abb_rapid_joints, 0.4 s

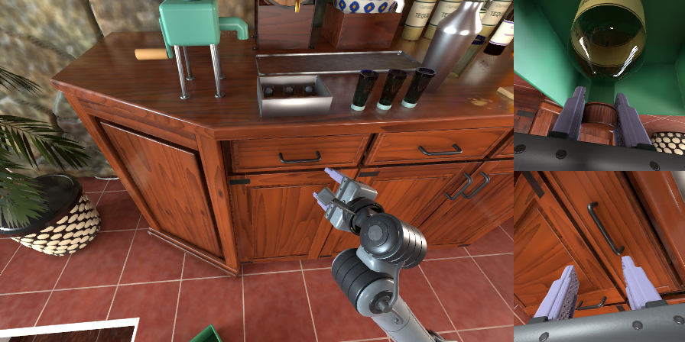R joints 21 23 -24 137 69 -87 80, 536 -266 899, 91 -3 -41, 35 -44 82, 56. L joints -7 5 -42 38 24 0 35, 280 180 183, 60 0 -80, 0 100 0, 37. Torso joints 170. Base. Head -14 46. Camera 238 -20 1305, 67 -17 -72, -25 -97 0
T_ROB_R: MoveAbsJ [21.4,22.7,-23.7,136.9,68.7,-86.7,80.0], vmax, fine, tool0;
T_ROB_R: g_MoveTo 55.5;
T_ROB_L: MoveAbsJ [-6.5,5.3,-41.5,37.8,24.1,0.2,35.4], vmax, fine, tool0;
T_ROB_L: g_MoveTo 36.6;
Set_torso [170.4];
Set_base [0.0,0.0,0.0];
Set_head [-14.2,45.9];

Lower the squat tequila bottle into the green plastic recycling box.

T_ROB_R: MoveAbsJ [21.3,22.7,-23.7,136.9,68.7,-86.6,80.0], vmax, fine, tool0;
T_ROB_L: MoveAbsJ [-5.8,4.3,-41.3,35.2,24.0,1.6,35.6], vmax, fine, tool0;
T_ROB_L: g_MoveTo 69.6;
Set_head [-14.1,46.1];
